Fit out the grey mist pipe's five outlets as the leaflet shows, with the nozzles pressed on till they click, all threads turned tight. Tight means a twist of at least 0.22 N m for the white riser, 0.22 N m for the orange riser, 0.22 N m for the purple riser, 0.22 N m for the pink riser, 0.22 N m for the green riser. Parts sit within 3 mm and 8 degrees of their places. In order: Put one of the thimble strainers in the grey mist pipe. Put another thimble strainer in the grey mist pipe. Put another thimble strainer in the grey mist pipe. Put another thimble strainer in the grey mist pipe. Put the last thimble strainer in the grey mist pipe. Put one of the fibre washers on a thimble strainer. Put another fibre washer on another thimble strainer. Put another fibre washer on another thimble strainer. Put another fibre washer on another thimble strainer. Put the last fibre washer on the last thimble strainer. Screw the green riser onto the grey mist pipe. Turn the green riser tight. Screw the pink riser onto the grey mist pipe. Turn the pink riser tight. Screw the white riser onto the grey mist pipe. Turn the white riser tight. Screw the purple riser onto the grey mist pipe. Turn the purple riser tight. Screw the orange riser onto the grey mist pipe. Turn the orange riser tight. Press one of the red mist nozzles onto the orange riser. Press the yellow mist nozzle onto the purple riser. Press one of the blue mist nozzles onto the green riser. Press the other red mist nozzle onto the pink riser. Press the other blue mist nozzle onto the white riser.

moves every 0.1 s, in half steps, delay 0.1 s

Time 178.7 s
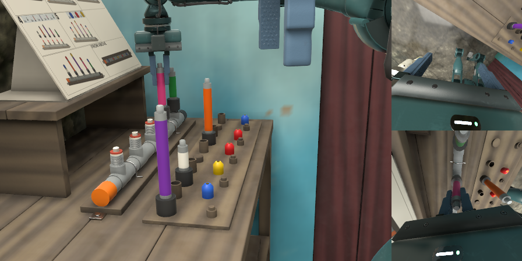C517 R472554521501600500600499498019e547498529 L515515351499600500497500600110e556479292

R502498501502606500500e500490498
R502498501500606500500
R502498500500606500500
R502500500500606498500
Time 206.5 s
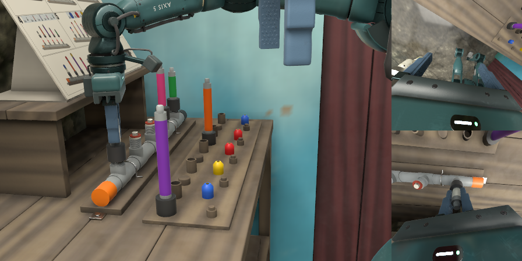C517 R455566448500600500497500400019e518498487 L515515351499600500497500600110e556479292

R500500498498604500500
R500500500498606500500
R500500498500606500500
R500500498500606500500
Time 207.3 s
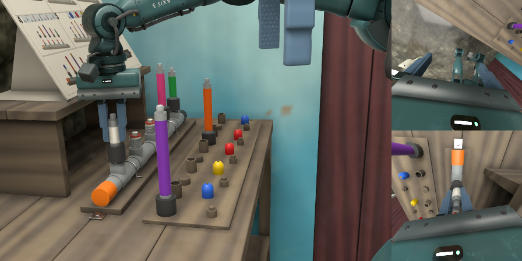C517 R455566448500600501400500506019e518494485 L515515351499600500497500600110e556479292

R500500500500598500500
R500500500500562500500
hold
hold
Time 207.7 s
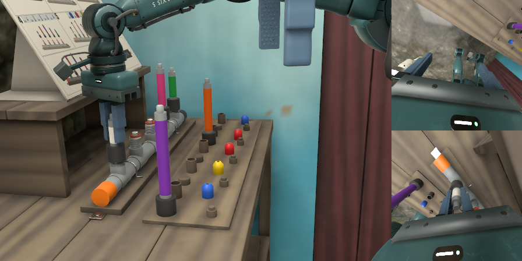C517 R455566448500600500425500566019e518493484 L515515351499600500497500600110e556479292

hold
R500500500500478500510
R500500500500452500500
R500502500500424500500
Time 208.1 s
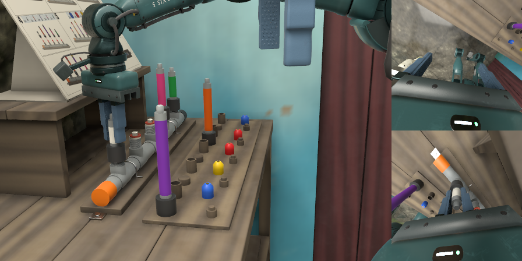C517 R455566448500600500424500565020e518493484 L515515351499600500497500600110e556479292

R500502500500402500500
R500500500500394500500
R500498500500392502500
R500500500500390500500
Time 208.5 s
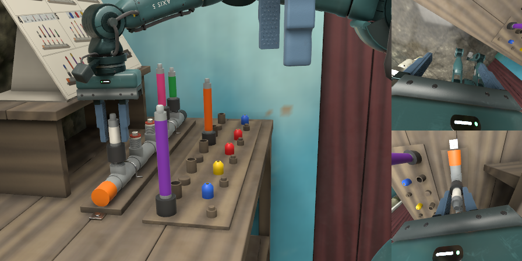C517 R455566448501600500400501499029e518495485 L515515351499600500497500600110e556479292

R500500500500390500500
R500500500500392500500
R500500500500392500500
R500500500500392500500
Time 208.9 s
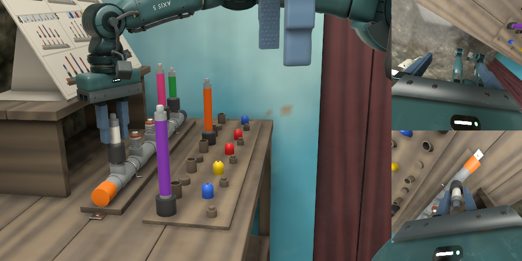C517 R455566448500600500433500425029e518497486 L515515351499600500497500600110e556479292

R500500500500392500500e500502500
R500500500500392500500
R500500500500392502500
R500500500498390500500
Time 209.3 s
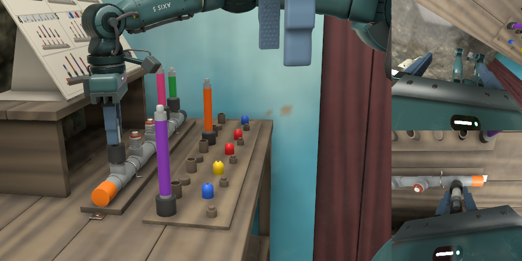C517 R455566448501600500499500400029e518499487 L515515351499600500497500600110e556479292

R500500500500392500500
R500502500500392500500
R500500500500390500500
R500500502500390500500
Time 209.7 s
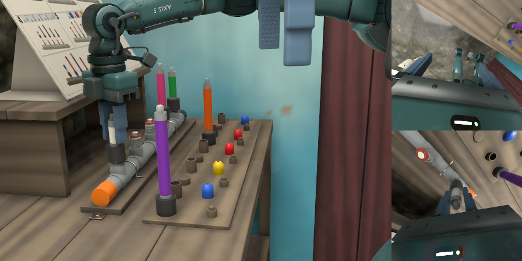C517 R455566447501600500579500439029e518501487 L515515351499600500497500600110e556479292

R500500500500392500500
R500500500500392500500e500502500
R500500500500392500500
R500500500500392500500
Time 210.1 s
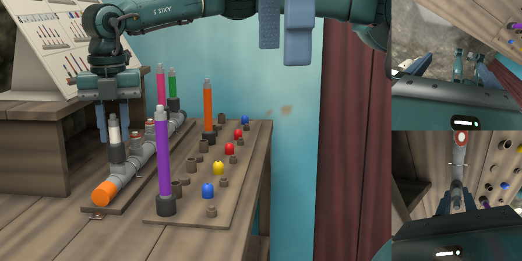C517 R455566448501600500598499518029e518502488 L515515351499600500497500600110e556479292

R500500500500392500500
R500500500500390500500
R500500500500392500500
R500500500500392500500
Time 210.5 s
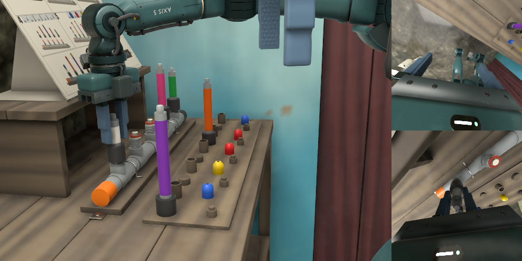C517 R455566448501600500553499585029e518503488 L515515351499600500497500600110e556479292

R500500500500396500500
R500500500500414500500e500494498
R500500500500442500471
R500498500500486500500
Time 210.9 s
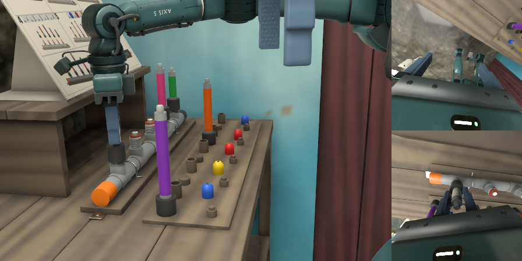C517 R455566448501600500488500599029e518504488 L515515351499600500497500600110e556479292

R500502500500530500500
R500502500500568500500
R500502500500594500500
R500502500500604500500
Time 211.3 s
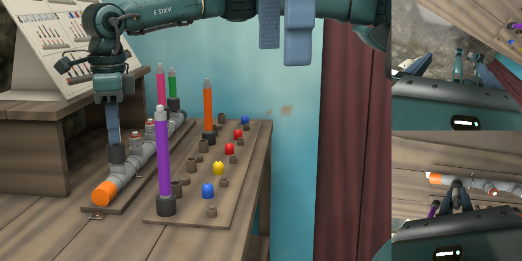C517 R455566448500600500497500600019e518503488 L515515351499600500497500600110e556479292

R500502500500604500500
R500502500500604500500
R500502500500606500500
R500502500500608500500
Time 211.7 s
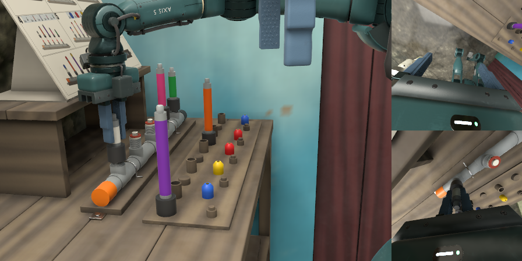C517 R455566448500600500569499572019e518503488 L515515351499600500497500600110e556479292

R500502500500606500500
R500502500500604500500
R500502500500606500500e502492500
R500502498500606500500
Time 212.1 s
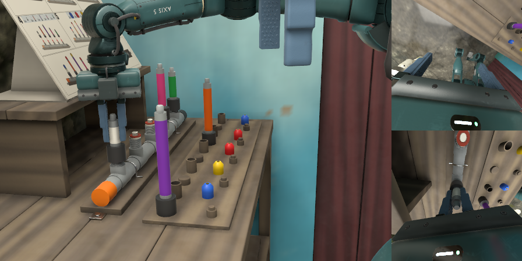C517 R455566448500600500599500510019e518502488 L515515351499600500497500600110e556479292

R500502498500606500500
R500502498500606500500
R500502498500606500500
R500502498498606500500e502488500
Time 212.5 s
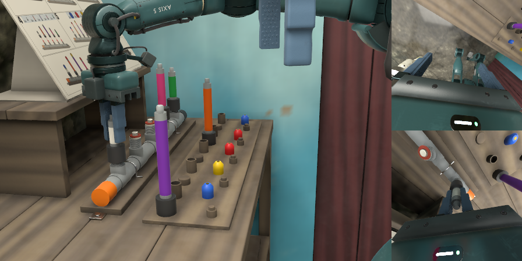C517 R455566448500600501570500428019e518501487 L515515351499600500497500600110e556479292

R500502498498604500500
R500502498500606500500
R500502498500606500500
R500502498498604500500
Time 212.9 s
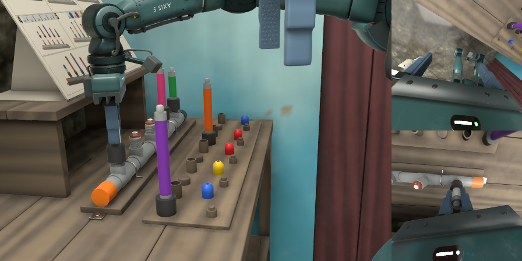C517 R455566448500600501497501400019e518499487 L515515351499600500497500600110e556479292

R500502498498604500500
R500502498500606500500
R500502498500606500500
R500502500500606500500e501488496
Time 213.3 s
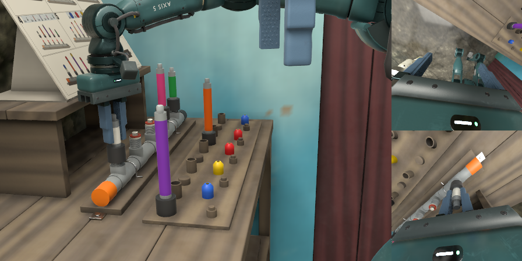C517 R455567448500600501426501432019e518497486 L515515351499600500497500600110e556479292

R500502500500606500500
R500502500500606500500
R500502500500606500500
R500502500500606500500
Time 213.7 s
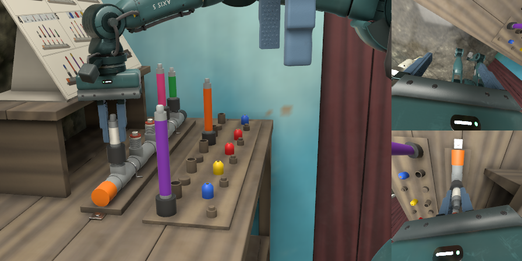C517 R455567448500600500400500506019e518495485 L515515351499600500497500600110e556479292

R500502500500598500500
R500502500500562500500
R500502500500522500500
hold
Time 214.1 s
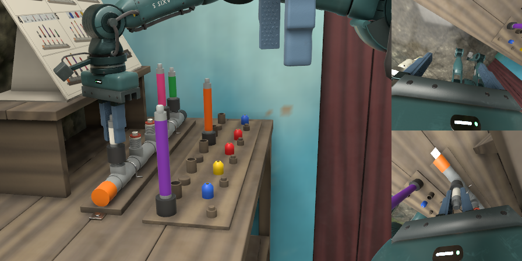C517 R455567448500600500425500566019e518494484 L515515351499600500497500600110e556479292

hold
R500502500500498500510
hold
hold
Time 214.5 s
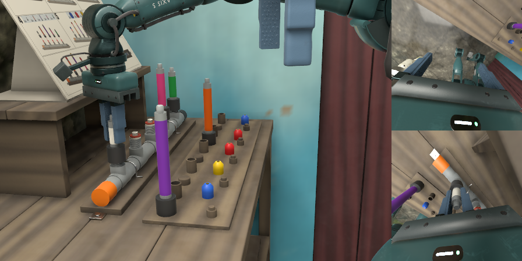C517 R455567448500600500426500568020e518494484 L515515351499600500497500600110e556479292

hold
R500498500500496500500
R500500500500478500500
R500500500500454500500
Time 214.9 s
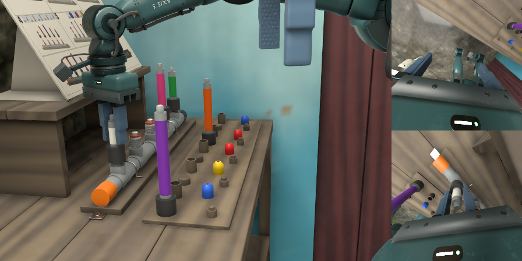C517 R455567448501600500425500566029e518494484 L515515351499600500497500600110e556479292

R500500500500426500500
R500500500500404500500
R500500500500392500500
R500500500500390500500e500504502
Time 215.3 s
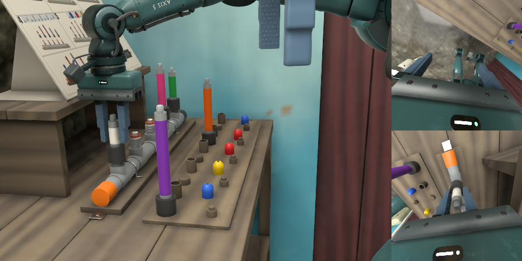C517 R455567448500600500404500529029e518495485 L515515351499600500497500600110e556479292

R500500500500392500500
R500500500500392502500
R500500500500392500500
R500500500500390500500
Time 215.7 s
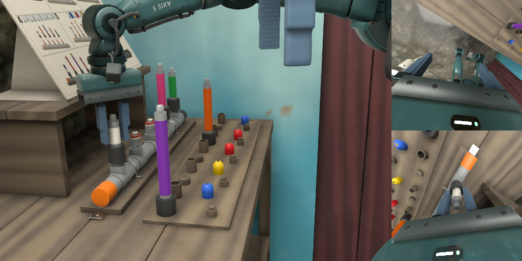C517 R455567448500600501419500441029e518497486 L515515351499600500497500600110e556479292

R500500500500390500500
R500500500500390500500
R500500500500392500500
R500502500500390500500
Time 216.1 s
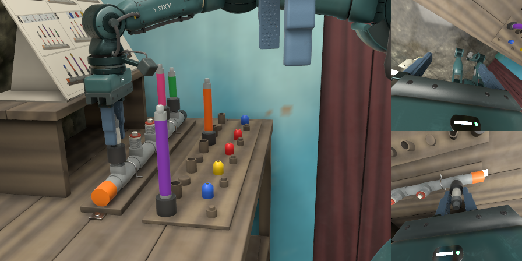C517 R455567448500600500489500401029e518499487 L515515351499600500497500600110e556479292

R500500500500390500500
R500500500500392500500e500500500
R500500500500392500500
R500500500500390500500
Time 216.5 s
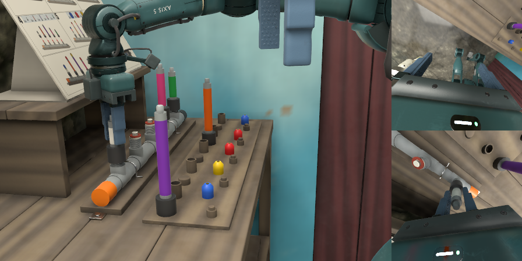C517 R455567448500600500566500425029e518500487 L515515351499600500497500600110e556479292

R500500500500390500500
R500500500500392500500
R500500500500392500500
R500500500500390500500
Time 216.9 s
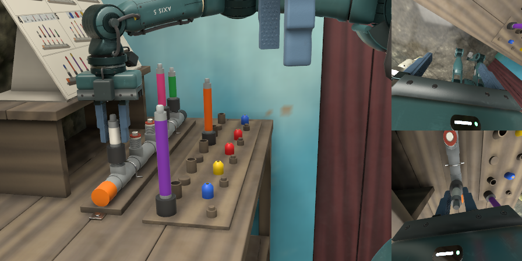C517 R455567448500600500599500488029e518502488 L515515351499600500497500600110e556479292

R500500500500390500500
R500500502500392500500
R500500500500392500500
R500500500500390500500
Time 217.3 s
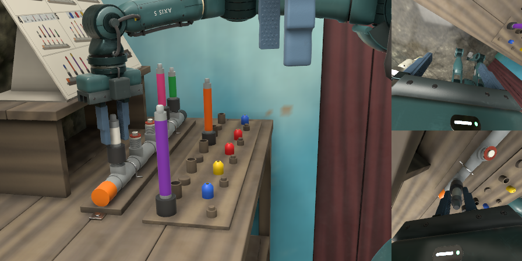C517 R455567448500600500569500572029e518503488 L515515351499600500497500600110e556479292

R500500500500390500500e497498497
R498500500500394500500
R498500500500414500500
R500502500500440500500
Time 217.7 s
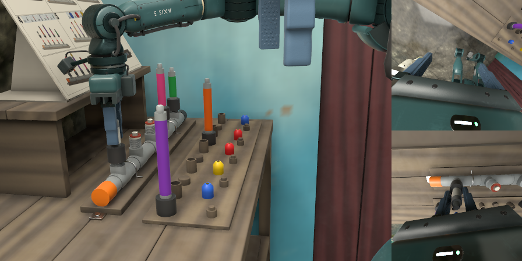C517 R455567448500600500494500600029e518504488 L515515351499600500497500600110e556479292

R500500500500468500500
hold
hold
R500500500500500500471
